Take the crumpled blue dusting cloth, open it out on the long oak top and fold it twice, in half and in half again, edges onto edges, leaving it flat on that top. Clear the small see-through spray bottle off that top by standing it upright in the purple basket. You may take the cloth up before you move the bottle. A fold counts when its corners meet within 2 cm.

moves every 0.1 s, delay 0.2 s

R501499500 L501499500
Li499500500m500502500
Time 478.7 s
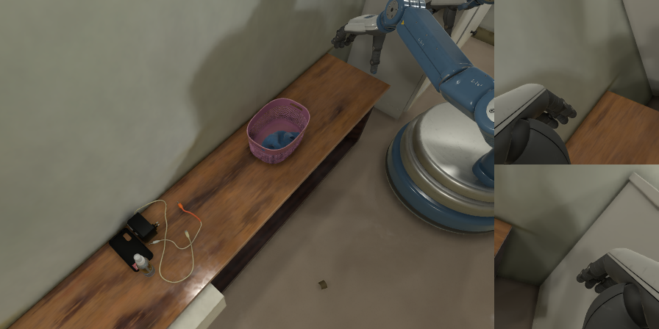C557 R684716556499600500455500589136t521485675i530648677m506649678r482650673l460647646e796691486 L597701501499600500546500411137t521515675i530352677m506351678r482350673l460353646e633633366

Li497500500m500527498r500515502l500503502
Li494500500m501563479r501559491l502532509
Li493500499m502578446r502584458l508576494
Lm503556439r503572424l510587455
Lm502524456r502533435l506555432
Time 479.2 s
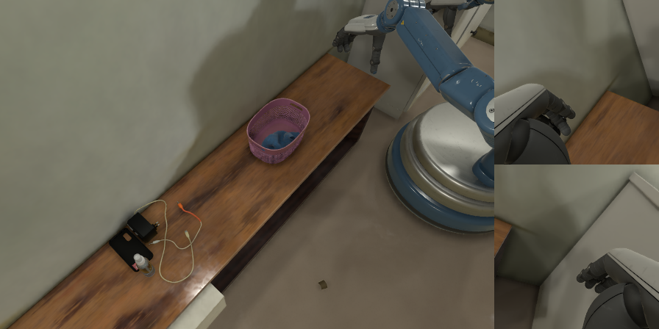C557 R684716556499600500455500589136t521485675i530648677m506649678r482650673l460647646e796691486 L597701501500600499546500411104t521516675i523354677m507427641r484426648l465411650e632633366

Lm501505483r501506464l502515450
Lm500502491r501500491l499498478
Lm500500493r501500497l501500497
Ri499500500m500497500 Lr500500498l501500497
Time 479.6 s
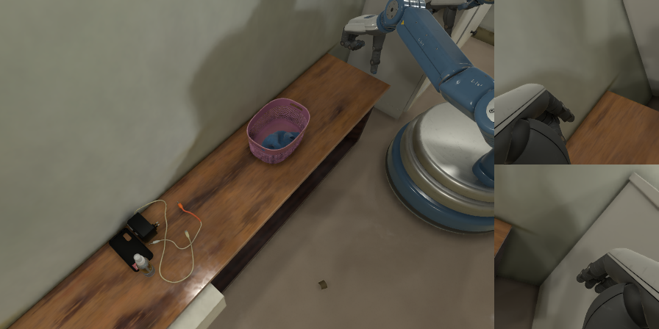C557 R684716556499600500455500589136t521485675i530648677m506649678r482650673l460647646e796691486 L597701501500600500546500411097t521516675i522357678m509439609r486443595l469445588e632633366

Ri497500500m500473498r500485502l500497502 Ll501500497
Ri494500500m501437479r501441491l502469509 Lr500500499l501499498
Ri493500499m502423446r502416458l509424494 Ll501500499
Rm503444439r503428424l511413455
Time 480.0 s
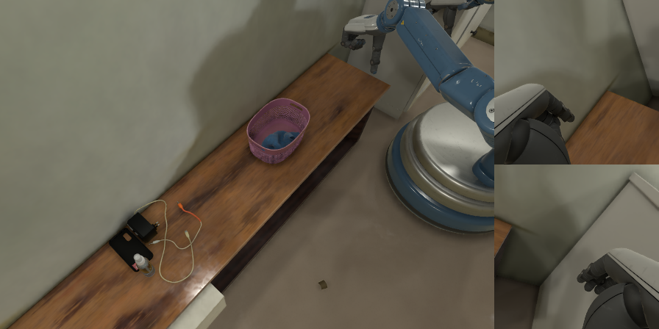C557 R684716556499600500455500589119t521485675i525648677m506601667r483609671l461627653e796691486 L597701501500600500546500411097t521516675i522357678m509438605r486443594l470445585e632633366

Rm502476456r501467433l506445432
Rm501495483r501494464l502484451
Rm500498491l501501481
Rm500500493r501500497l501502495 Li499499500
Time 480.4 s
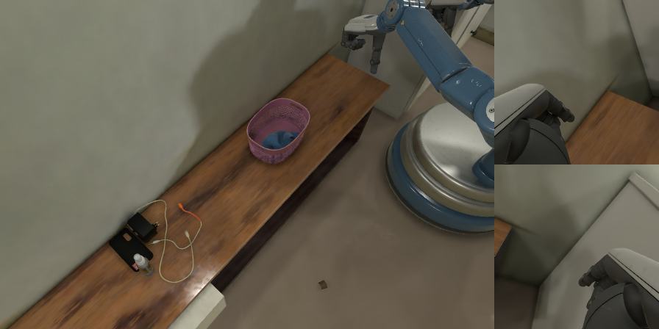C557 R684716556499600500455500589097t521484675i522643678m509562612r485557596l469554592e796691486 L597701501500600500546500411097t521516675i522357678m509438605r486443594l470445585e632633366

Rl500501495 L498499497t500497501i499502500
Rl500501496 L494499493t500493501i500506500e508501496
L486499485500499500500t500490501i500509500e520508495
Rl501500499 L478500477500497500500t500489501i500509500e532516494
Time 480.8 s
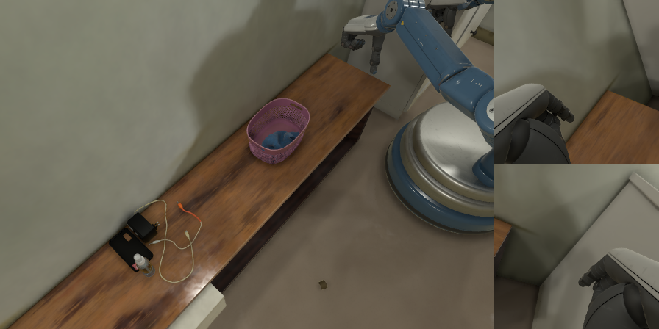C557 R684716556499600500455500589097t521484675i522643678m509562606r486557593l469556586e796691486 L596701500500600499545500411093t522513676i521360678m509438605r486443594l470445585e633632366

L470500470500496500500t500490500i500510500e539521496
L464501464500496501500t500490500i500510500e543526501
L461501461500497501500t500489500i500511500e533519501
L460501460500497501500t500489500i500511500e525515502
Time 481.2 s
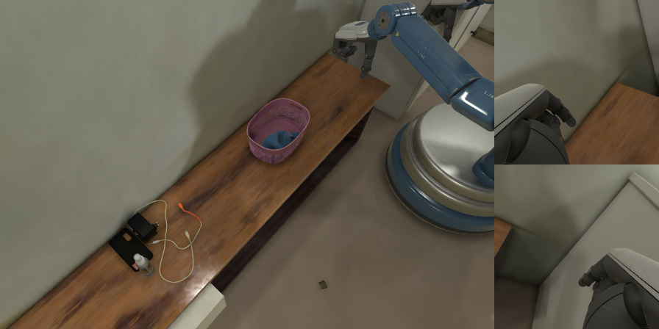C557 R684716556499600500455500589097t521484675i522643678m509562605r486557593l470556585e796691486 L582702487500600500550500413070t522497677i521374678m509438605r486443594l470445585e648640364

L460501460500496500500t500489500i500511500e515510502
L460501460500496500500t500490500i500511500e507502500
L459501460499496501500t500490500i500511500e505506503
L460501460499496501500t500490500i500511500e503510507
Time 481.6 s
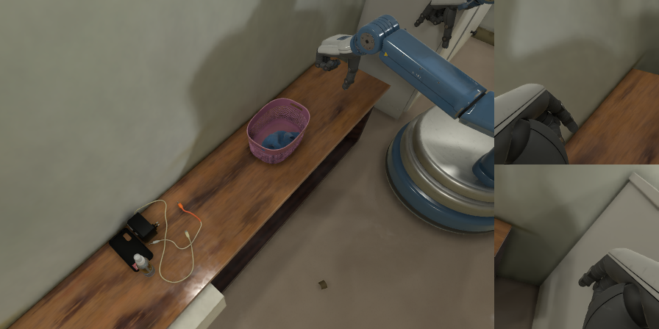C557 R684716556499600500455500589097t521484675i522643678m509562605r486557593l470556585e796691486 L568703473500600501553500415052t522486677i521387678m509438605r486443594l470445585e655644365

L461502461499496501500t500490500i500505500e499507505
L460501461499496501500t500490500i500505500e492497500
L459501460499496501500t500501500i500501500
L460501460499496501500t500495499i501510499m500500498r500500498l500499498
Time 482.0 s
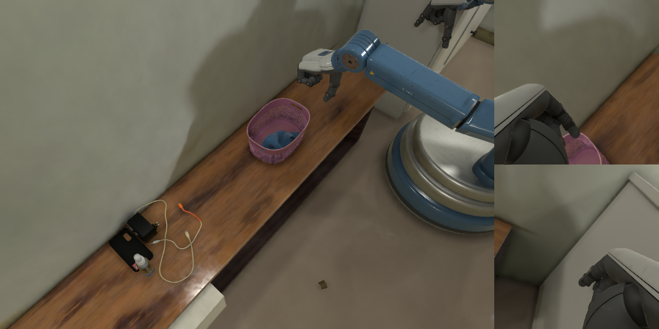C557 R684716556499600500455500589097t521484675i522643678m509562605r486557593l470556585e796691486 L552704456500600501557500418036t522473677i522396678m509438605r486443594l470445585e655645366

L463501462499496501500t500499500i500502500m500500501r500499500l500500499
L468500467499496501500t499495500i499502500m500500501r500500501
L475499475t499500500i499499500r500500501l500500501
L483499483t501490498i501511498m500500498r500500498l500500499
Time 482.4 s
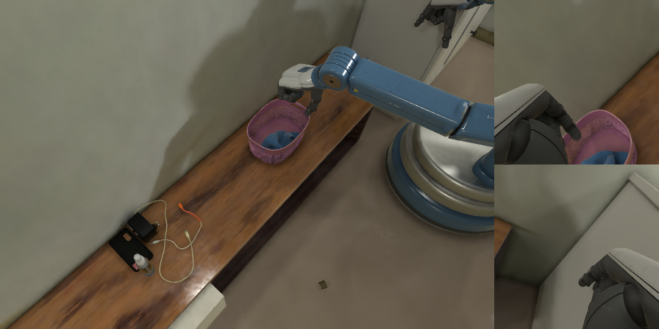C557 R684716556499600500455500589097t521484675i522643678m509562605r486557593l470556585e796691486 L537704441500600501562500421031t522471677i522400678m509439605r486443593l470445584e649643366

L490499491499499501500t500498500i500501500m500499500r499500500l501500500
Lt500496500i500503500
L501499499t500502501i499494501r500500501l500500501
Lm500500501
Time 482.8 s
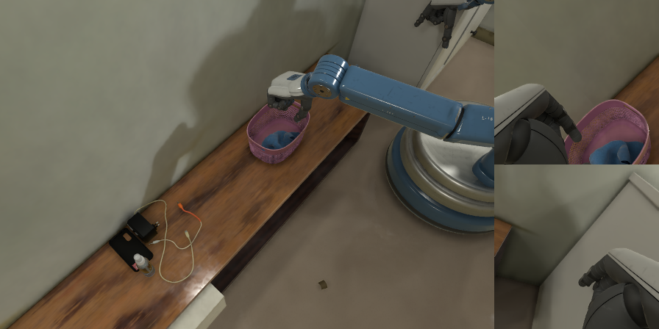C557 R684716556499600500455500589097t521484675i522643678m509562605r486557593l470556585e796691486 L531705436500600500563500422025t521466676i522403678m509438605r486443593l470445584e647642366

Lt500501500
hold
hold
L501498501
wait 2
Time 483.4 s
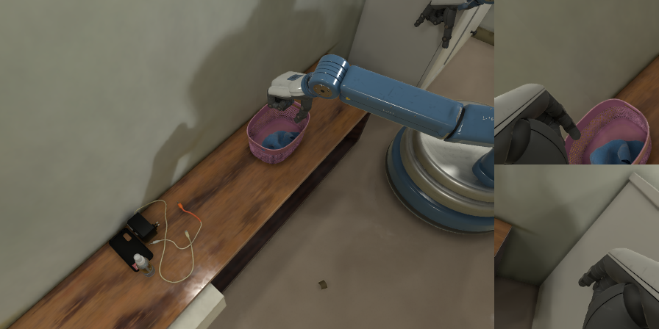C557 R684716556499600500455500589097t521484675i522643678m509562605r486557593l470556585e796691486 L532705436500600500563500422027t522467676i522400678m509438606r486443594l469445585e647642366

L501498500
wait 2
L501500500500502500500i500501500
L501501501500505499500
L501503502500508499500
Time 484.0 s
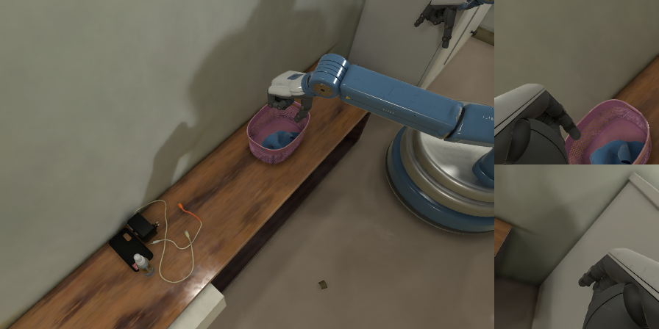C557 R684716556499600500455500589097t521484675i522643678m509562605r486557593l470556585e796691486 L532704436500600500562500422027t522467676i522400678m509438606r486443594l469445585e647642366

L501504504500512499500
L501506505500515498500
L501507506501518498500
L501508506500519498500
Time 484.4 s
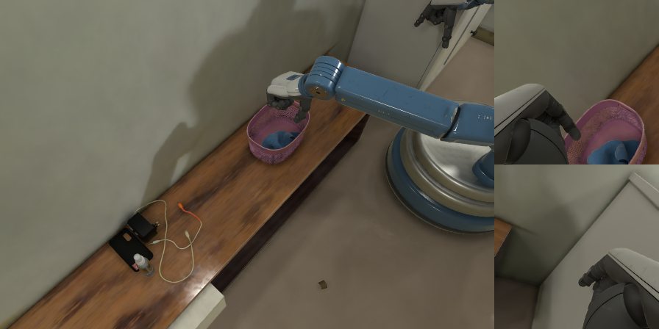C557 R684716556499600500455500589097t521484675i522643678m509562605r486557593l470556585e796691486 L532707438501600499549499413026t522467676i522401678m509438606r486443594l469445585e642640367

L501508506500519498500
L500507506500519497500
L501508506500519497500
L501508506500519498500
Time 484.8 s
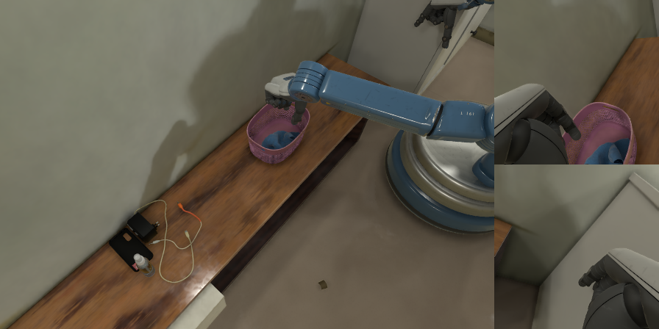C557 R684716556499600500455500589097t521484675i522643678m509562605r486557593l470556585e796691486 L532710440504600499527498404026t522467676i522401678m509438606r486443594l469445585e633639370

L502509506499519498500
L501508506499519498500
L501508506500518497500
L501508506500518497500
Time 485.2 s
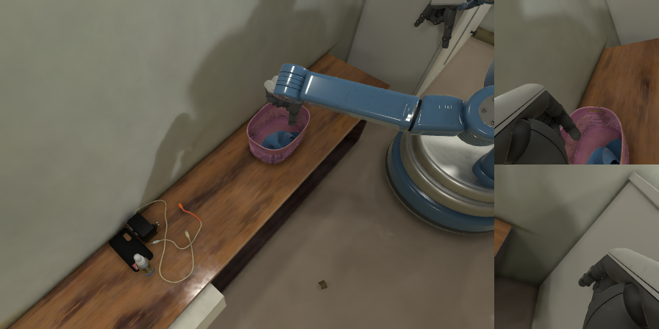C557 R684716556499600500455500589097t521484675i522643678m509562605r486557593l470556585e796691486 L533714442506600497500497400026t522467676i522401678m509438606r486443594l469445585e623638375

L501508506500519497500e472492517
L501507506499519498500
L501508506499519498500
L502509506500518498500
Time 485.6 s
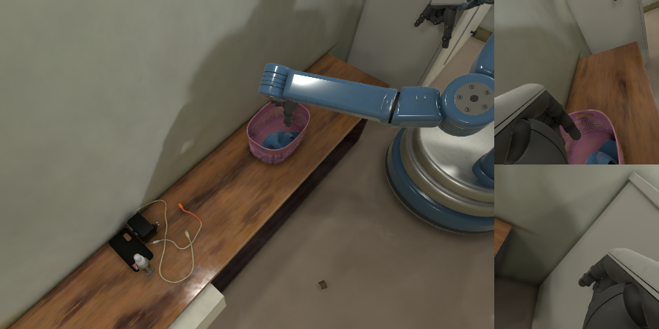C557 R684716556499600500455500589097t521484675i522643678m509562605r486557593l470556585e796691486 L533718445509599495471498404026t522467676i522401678m509438606r486443594l469445585e613635382

L502510506500517498500
L502515504500515498500
L502522502500511499500
L504530500500507499500
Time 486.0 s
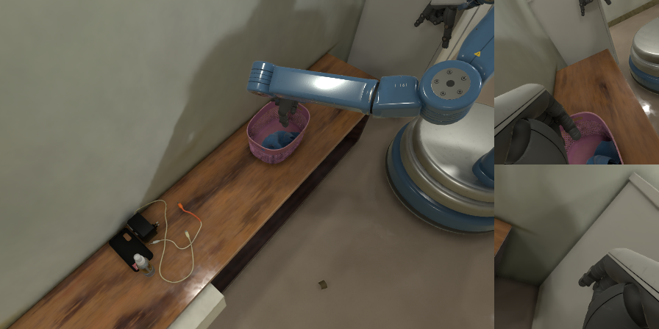C557 R684716556499600500455500589097t521484675i522643678m509562605r486557593l470556585e796691486 L533724448510599492448499414026t522467676i522401678m509438606r486443594l469445585e604634389

L505536498
L505537497500501500500
L505535496e499513514
L504528497
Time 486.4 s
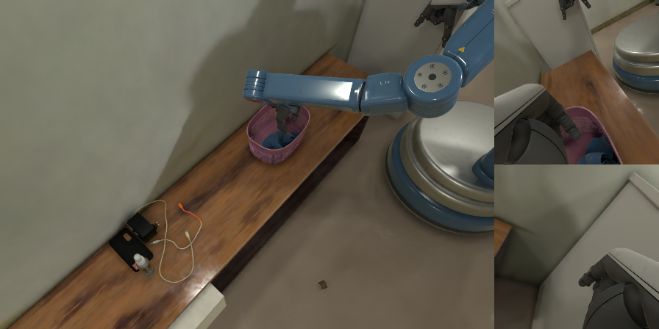C557 R684716556499600500455500589097t521484675i522643678m509562605r486557593l470556585e796691486 L535738447512599491443500418026t522467676i522401678m509438606r486443594l469445585e602640396

L504521498
L503514499
L502508499
hold
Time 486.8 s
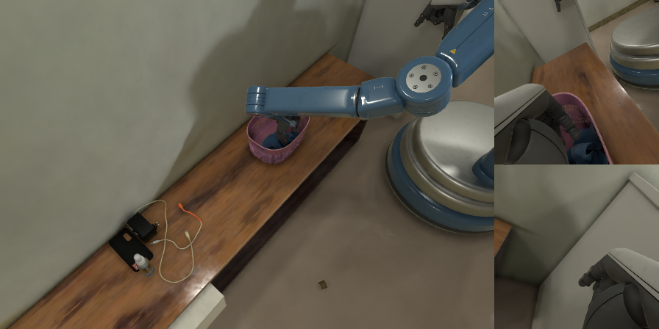C557 R684716556499600500455500589097t521484675i522643678m509562605r486557593l470556585e796691486 L536747446512599492443500418026t522467676i522401678m509438606r486443594l469445585e602643400

hold
hold
hold
hold
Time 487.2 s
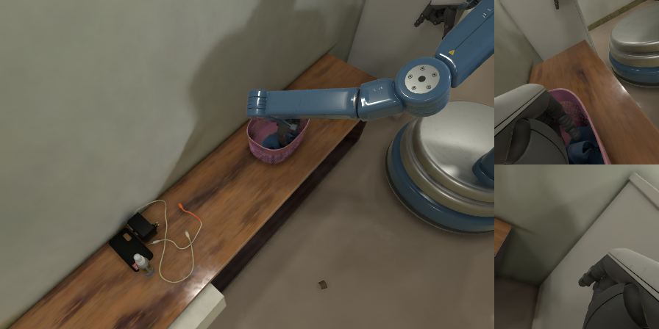C557 R684716556499600500455500589097t521484675i522643678m509562605r486557593l470556585e796691486 L536749446511599491443499418026t522467676i522401678m509438606r486443594l469445585e603644400

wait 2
L501498499t500497500i500503500
Lt500496500i500505500
hold
Lt499497500i499505500
Lt499497500i499505500
Lt500497500i500505500
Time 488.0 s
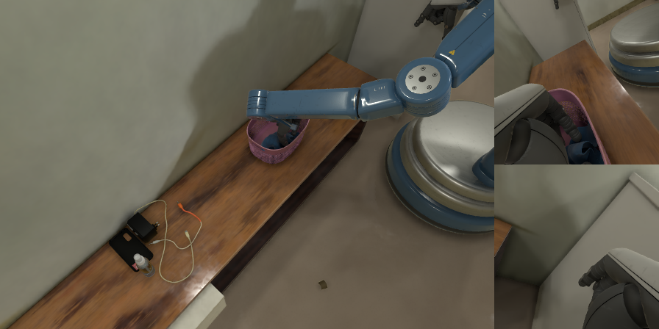C557 R684716556499600500455500589097t521484675i522643678m509562605r486557593l470556585e796691486 L536749446511599491443499418021t522463676i522405678m509438606r486443594l469445585e603644400

Lt500497500i500506500
Lt500496500i500506500
Li500506500
Lt500496500i501506500
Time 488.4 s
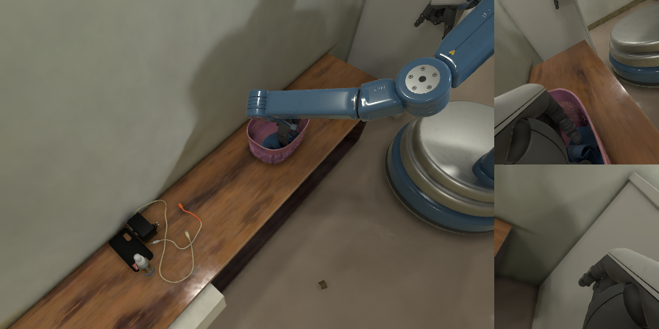C557 R684716556499600500455500589097t521484675i522643678m509562605r486557593l470556585e796691486 L536749446511599491443499418013t521459676i522412678m509438606r486443594l469445585e603644400

Lt500496500i501506500
Lt500496500i501506500
Lt500496500i501506500
Lt500496500i501506500
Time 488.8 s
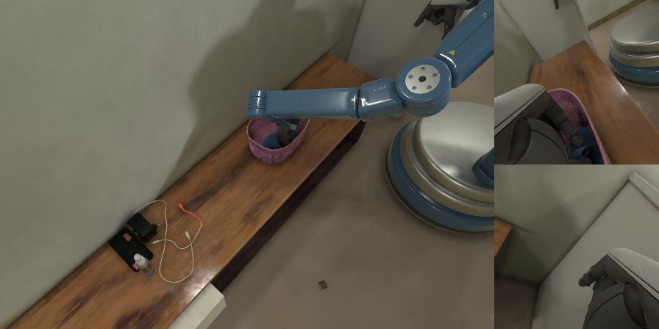C557 R684716556499600500455500589097t521484675i522643678m509562605r486557593l470556585e796691486 L536749446511599491443499418004t521454676i523419679m509438606r486443594l469445585e603644400

Lt500496500i501506499
Lt500496500i501506499
Lt500496500i501505499
Lt500496500i500504499
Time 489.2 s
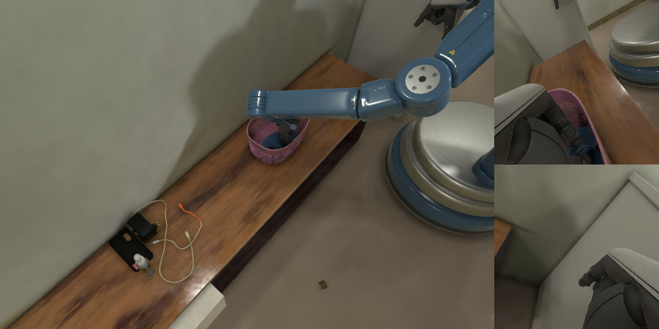C557 R684716556499600500455500589097t521484675i522643678m509562605r486557593l470556585e796691486 L536749446511599491443499418000t522450676i524426678m509438606r486443594l469445585e603644400

Lt500495500
Lt500493500
Lt500495499
Lt501488496i502513496m500500496r500500497l501499497
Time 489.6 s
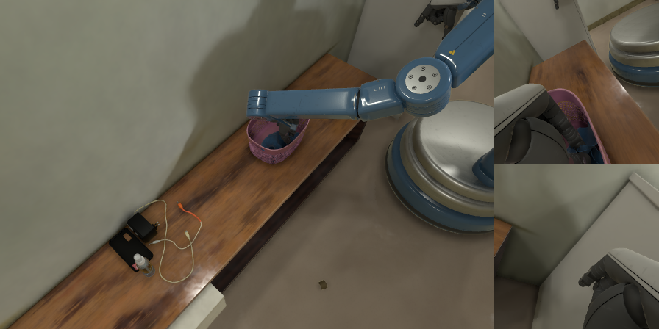C557 R684716556499600500455500589097t521484675i522643678m509562605r486557593l470556585e796691486 L536749446511599491443499418000t521448677i523426678m509438606r486443594l469445585e603644400

Lt502481493i504521492m500501495r500500496l501499496
Lt502478492i504522491r500500496
Lm500500495r500500496l501499496
Lm500500495r500500496
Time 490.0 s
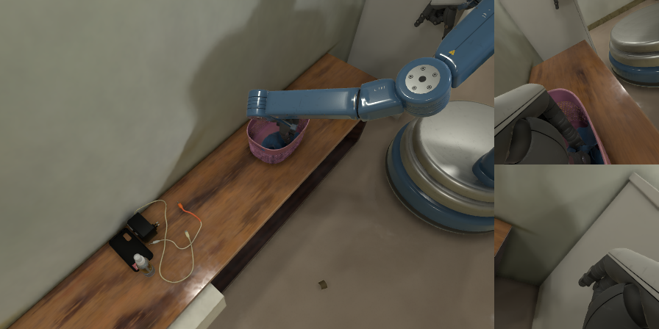C557 R684716556499600500455500589097t521484675i522643678m509562605r486557593l470556585e796691486 L536749446511599491443499418000t522448677i524427678m509438602r486443590l470444582e603644400

Lt502479493r500499496l501499497
Lm500500496r500499496l500499497
Lm500500496r500499496l500499497
R500499499t500502501i499500500 L500498500m500500496r499499496l500499497
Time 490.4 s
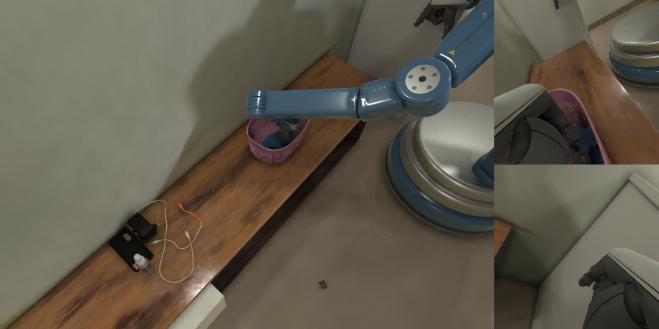C557 R684716556499600500455500589097t521484675i522643678m509562605r486557593l470556585e796691486 L536749446511599491443499418000t521447677i524427678m509439596r486442585l470442577e603644400

R499497496500499502500t500505501i499497500e504500504 L500494500m500499496r499499496l500499497
R497495493499499505500t500508501i500493500e510501509 L500488501l500499497
R495492488498498508500t500510501i500491500e518503516 L499480502m500498498r500498498
R492490482497497511500t500511501i500490500e523504520 L498473502m500498498
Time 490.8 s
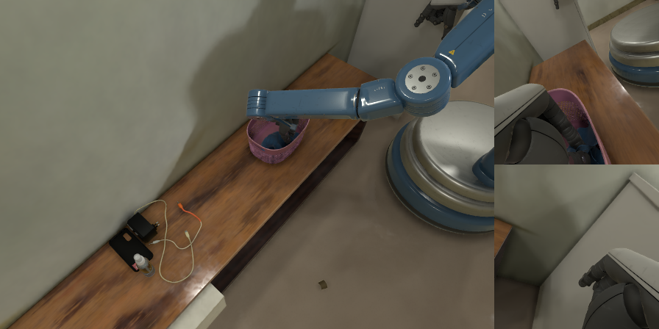C557 R683715554497600500454499589091t521488676i521639678m509562605r486557593l470556585e798691488 L536747446511599491443499418000t521447677i524427678m509438591r486441581l469441573e603643400

R489488476497496514500i500490500e530503528 L497466503r500498499
R487486474496496517500t500504499i500490500e533502531 L497461503
R487486472495495518500t500502498i500490500e530499520 L497459504
R486486471495495518500t500505499i500489500e526497504 L497459504
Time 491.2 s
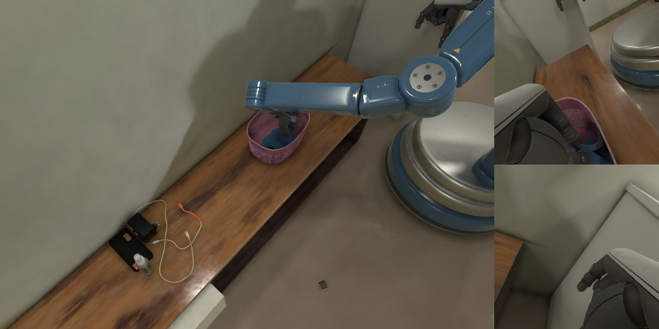C557 R679712547482598496451494587073t522500678i521627678m509562605r486557593l470556585e809692498 L534737447510599491443499418000t521447677i524427678m509436589r486440580l469441572e602637395

R486486471495495519500t500509500i500489500e523495494 L498459503
R486486472495495519500t500510500i500489500e523495493 L497458503501500500500
R486488474495495519500t500511500i500490500e521495497 L500456504502501501500
R486489477495495518500t500511500i500489500e519495499 L503454506504501502500
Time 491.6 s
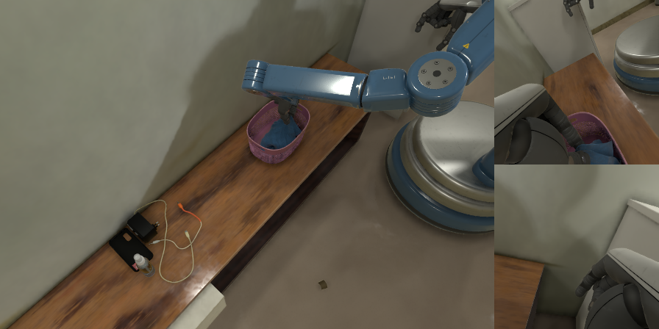C557 R671705534457589487447487584058t522508677i521612678m509562605r486557593l470556585e819691498 L533718449510599492443499418000t521447677i524427678m509436589r486439579l469441572e602631390

R487490481495494518500t500511500i500489500e516495495 L506452507506501504500
R488491484495494517500t500511500i500494500 L509450508508502505500
R488492485494494517500t500511500i500495500 L511448508510502505500
R488493486494494517500t500511500 L511447509510502505500
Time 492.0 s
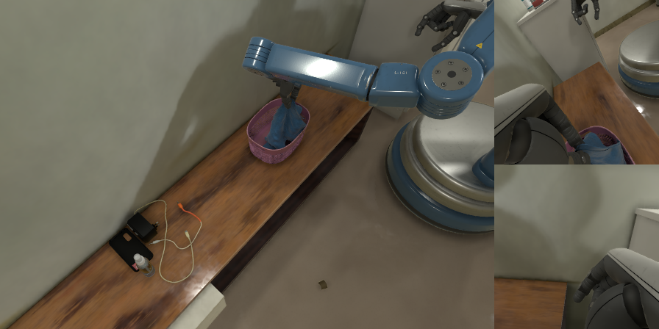C557 R665701526441578479445480581040t522520677i522601678m509562605r486557593l470556585e825689497 L533702452505600498442501419000t521447677i524427678m509436589r486439579l469441572e606628383

R488494487494494517500t500511500 L511447509511502506500
R487493487494494517500t500505499i500492498m500500499l500500499 L512447509511503506500e514505491
R487493487494494517500t499500500i499499500m500500501 L512448509511502506500e512504493
R487493487494494517500t499501500m500500501 L511449509510502506500e510504495
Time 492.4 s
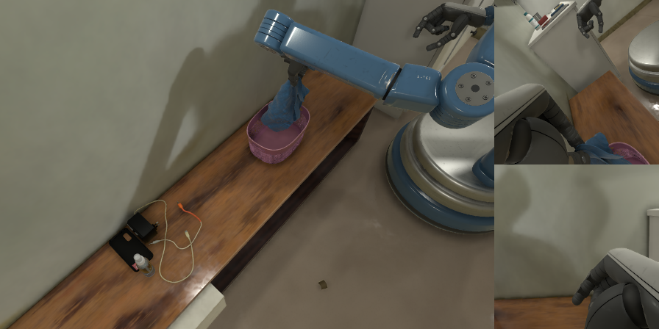C557 R659697519428562468443474578025t522533677i522598678m509562605r486557593l470556585e829689503 L537681456495599512439507421000t521447677i524427678m509436589r486439579l469441572e614631377

R489494488495495515500t500506499i500496499m500501500 L510454508509502505500e508506498
R490495491496496513500t501516497i502486496m500500496r500501496l501501497 L509460506508502504500e505505499
R493496493497497510500t500501500i500501500m500501500r500500501l501500500 L507470505507502503500
R495497495497498506500m500500502r500500501 L505480503505501502500
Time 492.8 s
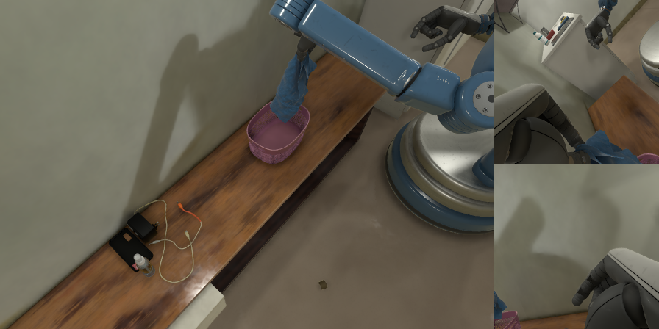C557 R653694514420543458443468576020t521537676i522594678m509562605r486557593l470556584e829689508 L540662460487596525436511424000t521447677i524427678m509436589r486439579l469441572e618632376

R498498498498499503500m500500503
Rl500500501 L501496500
hold
hold
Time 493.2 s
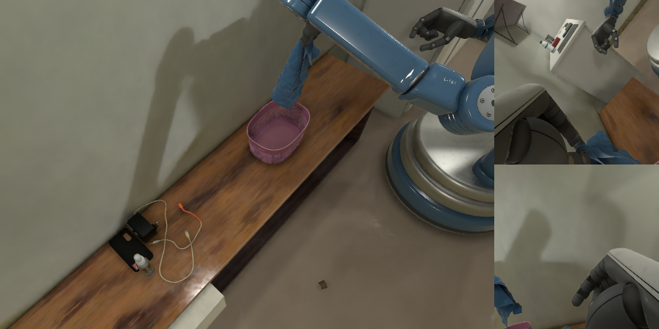C557 R651693512418535455444466575022t521536676i522597678m509562606r486557593l470556584e828690510 L542655462485594530435513426000t521447677i524427678m509436589r486439579l469441572e619633376

hold
hold
R501499499
R502498499 L502499500
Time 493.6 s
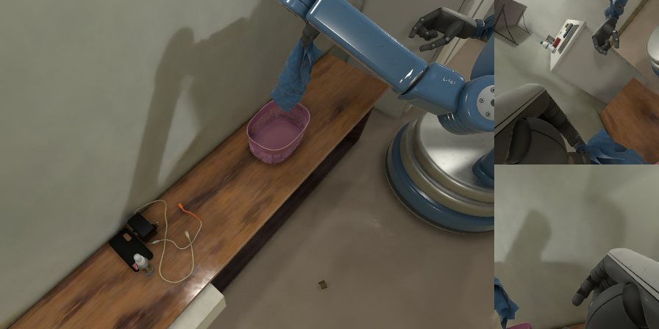C557 R651693512418535455444466575022t521536676i522597678m509562606r486557594l470556585e828690510 L542655461485594530435513426000t521447677i524427678m509436589r486439579l469441572e618633376

hold
L502499500
L501499500
hold
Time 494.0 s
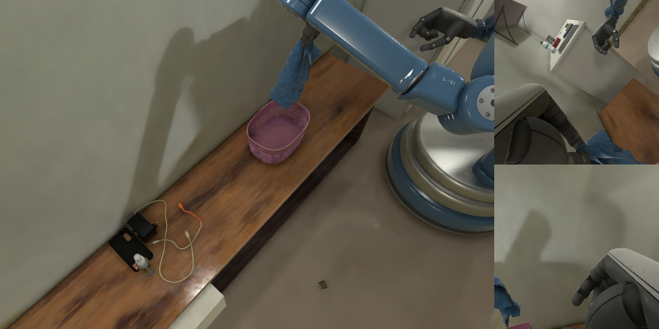C557 R652692512418535455444466575022t521536676i522597678m509562606r486557594l470556585e828690510 L542655462485594530435513426000t521447677i524427678m509436589r486439579l469441572e618633376

hold
hold
hold
hold
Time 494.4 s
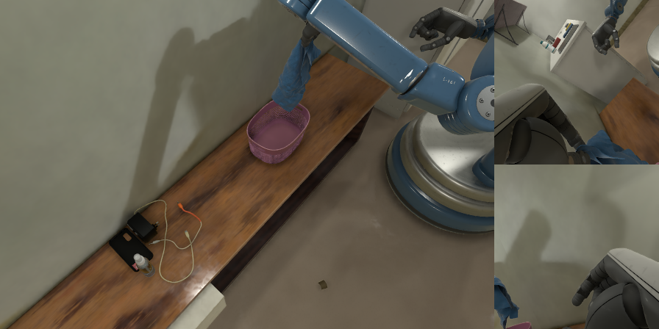C557 R652692512418535455444466575022t521536676i522597678m509562606r486557594l470556585e828690510 L542655462485594530435513426000t521447677i524427678m509436589r486439579l469441572e618633376

hold
hold
hold
hold
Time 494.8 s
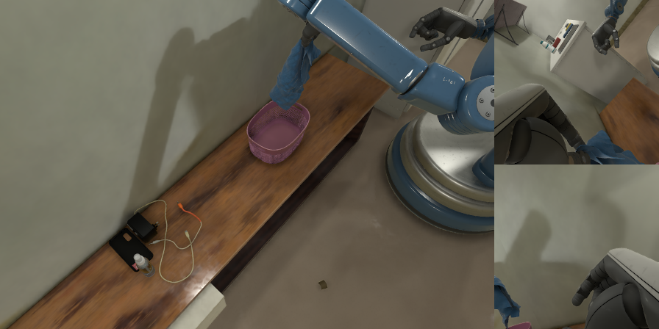C557 R652692512418535455444466575022t521536676i522597678m509562606r486557594l470556585e828690510 L542655462485594530435513426000t521447677i524427678m509436589r486439579l469441572e618633376

hold
hold
hold
hold
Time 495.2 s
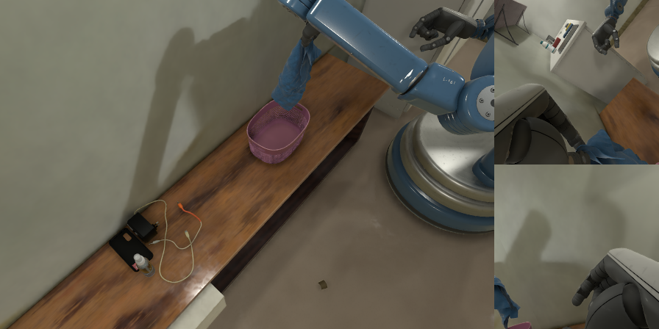C557 R652692512418535455444466575022t521536676i522597678m509562606r486557594l470556585e828690510 L542655462485594530435513426000t521447677i524427678m509436589r486439579l469441572e618633376

hold
hold
hold
hold
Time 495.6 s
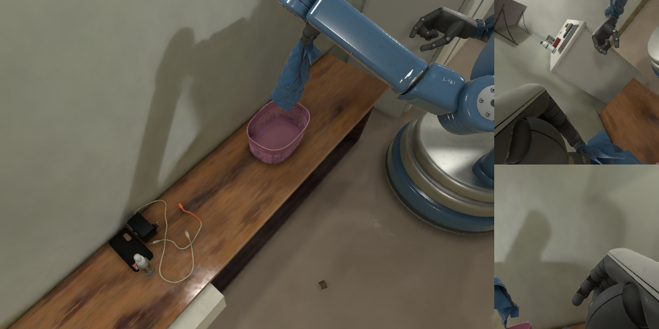C557 R652692512418535455444466575022t521536676i522597678m509562606r486557594l470556585e828690510 L542655462485594530435513426000t521447677i524427678m509436589r486439579l469441572e618633376

hold
hold
hold
hold
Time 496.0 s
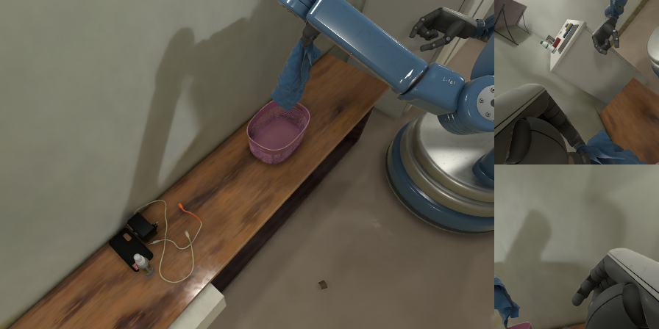C557 R652692512418535455444466575022t521536676i522597678m509562606r486557594l470556585e828690510 L542655462485594530435513426000t521447677i524427678m509436589r486439579l469441572e618633376

hold
R500499500502499500500t500503500i499497500 L503499502
R499498500505499500500t500505500i499495500 L505500504500499500500
R497498500509499500500i500495500 L508501508500498500500
R495497499512499499500t500504500i500495500 L511502511500497499500
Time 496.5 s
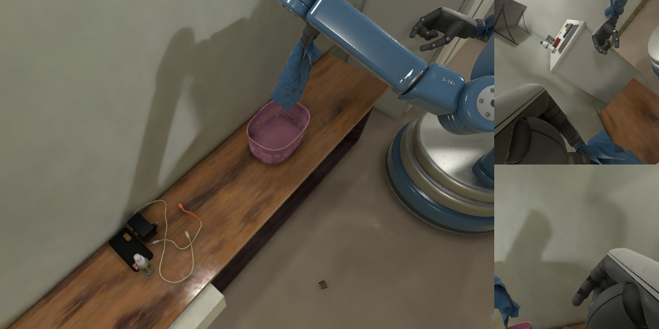C557 R651692512419537456443463573017t521539676i521594678m509562606r486557594l470556585e828690511 L543655463485594530435513425000t521447677i524427678m509436589r486439579l469441572e619634376

R493497499516499499500t501506499i501493498m500500499r500500499l500500499 L514503515501496499500
R493496500518499499500t500499500i500498500m499500500r500500501l501500500 L516504516501496499500
R493497500519499499500t500501500i500498500r500500501 L516505517501496499500e510507498
R492497500519499498500t500507498i501491498m500500497r500501498l501500498 L516505517501496499500
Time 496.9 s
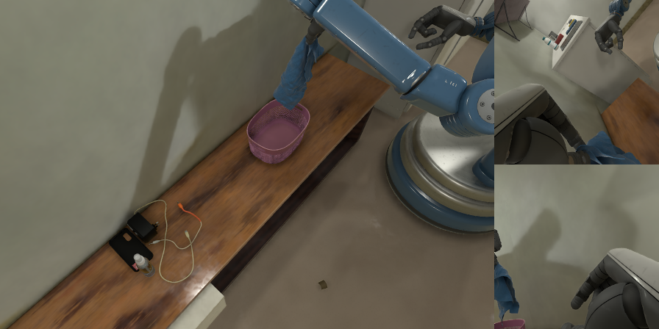C557 R648692512419546463442450564010t522544676i522588677m509562605r486557593l470556584e825691513 L547657468485594529439514422000t521447677i524427678m509436589r486439579l469441572e621637376

R492497499520499498500t500500501i500501500m500501500r500501500l500499500 L516504517501495499500
R492497499520498499500t500499501m500500501l500500501 L517504518501495499500
R492497499519498499500r500500501 L517505517501495500500
R492498500519498498500 L517505517501496500500
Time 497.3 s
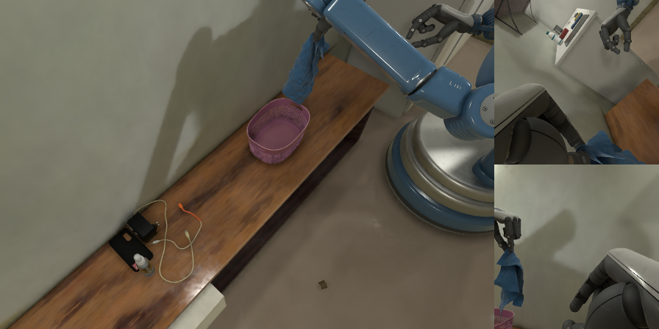C557 R645692513421557478439434545011t521543677i522589678m509562605r486558594l470555585e821692516 L554660476484595528445515418000t521447677i524427678m509436589r486439579l469441572e625639375

R493498498519499498500i500501500m499500500 L516504517501496499500
R493498498519499499500 L516504518501496499500
R492498498519498499500e488502514 L516504517501495499500e507506499
R492497499519498499500i500501500e487502519 L517505517501495499500e508505499
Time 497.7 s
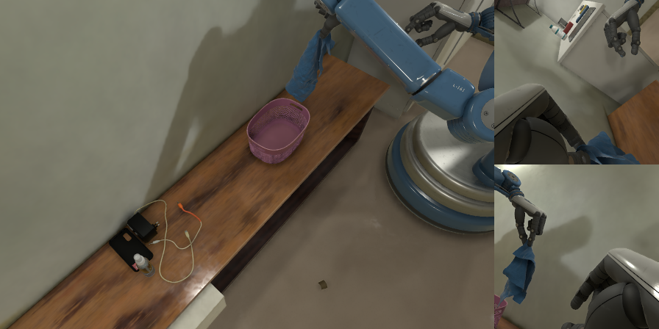C557 R642692513423563491437427528011t521543677i523589678m508562606r486558594l470556585e817692519 L559662483484595527450516415000t521447677i524427678m509436589r486439579l469441572e628642376

R492497499519498499500 L517504517501495499500
R493498499519498498500 L517504517501496499500
R492498499519498498500m499500500 L516505517501496499500
R492499499519499499500i500501501 L516505517501496499500
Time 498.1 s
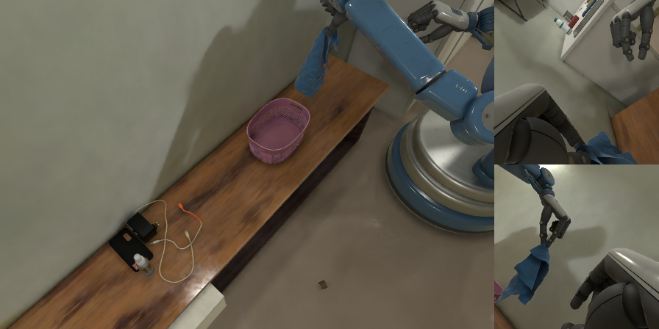C557 R638692513424565507436424506011t521543677i523589678m508562606r486558594l470556585e812693525 L565665490483595526456516412000t521447677i524427678m509436589r486439579l469441572e630644375

R492499498519499499500 L517505518501495500500
R493500498519498498500i501501500m498500499 L516504518502495500500
R493499499519498498500 L516504517502496499500
R493499500518498499500i501500500 L516504517501496499500
